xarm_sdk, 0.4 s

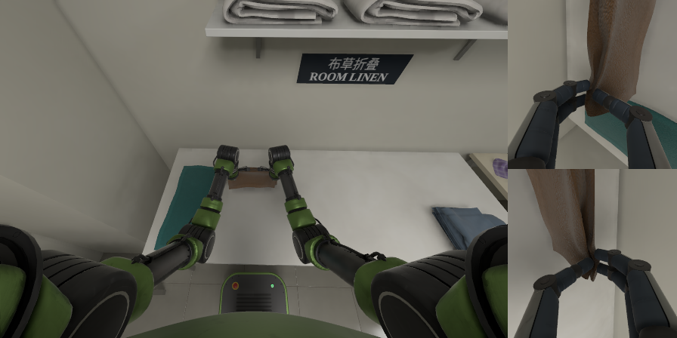R 649 -103 1019, 60 -1 -80, 80 -1 60, 0, tips 0 -7 141, 12 11 145, -12 10 145. L 650 103 1020, 60 0 -80, -80 0 -60, 1, tips 0 8 141, 12 -11 145, -12 -10 144. Base. Head 0 55. Camera 108 0 1802, 57 0 -82, 0 -100 0
right.set_servo_cartesian([649.0, -102.7, 1018.9, 142.8, 0.0, 89.4])
right.set_gripper_position(3)
right.move_thumb(0.0, -7.1, 140.9)
right.move_index(11.5, 10.8, 145.1)
right.move_middle(-11.5, 10.1, 145.2)
left.set_servo_cartesian([649.6, 103.1, 1019.5, -142.9, -0.1, -90.4])
left.set_gripper_position(8)
left.move_thumb(0.0, 7.7, 140.5)
left.move_index(11.5, -10.8, 144.8)
left.move_middle(-11.5, -10.2, 144.4)
base.move(0.0, 0.0, 0.0)
head.move(0.0, 54.9)

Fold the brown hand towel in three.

right.set_servo_cartesian([655.3, -102.7, 1022.1, 142.4, 0.0, 89.4])
right.set_gripper_position(0)
right.move_thumb(0.0, 12.8, 129.3)
right.move_index(11.5, -9.2, 135.1)
right.move_middle(-11.5, -9.2, 135.4)
left.set_servo_cartesian([656.2, 103.1, 1023.1, -142.1, -0.1, -90.4])
left.set_gripper_position(0)
left.move_thumb(0.0, -10.8, 129.9)
left.move_index(11.5, 8.4, 135.6)
left.move_middle(-11.5, 7.1, 135.8)
base.move(-0.1, -0.1, 0.0)
head.move(-0.1, 54.9)
